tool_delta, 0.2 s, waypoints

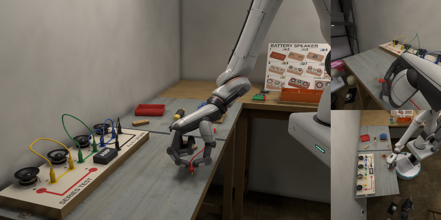R 60 400 753, -5 87 -49, -99 -9 -7, 0, tips 25 51 154, 26 79 157, 9 62 96, -14 59 86, -30 57 78. Base. Camera 1232, -1 29 96, 100 2 0

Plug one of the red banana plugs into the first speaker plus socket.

R518506476492494492501t501503498i501496498m500501496r500501496l500501498
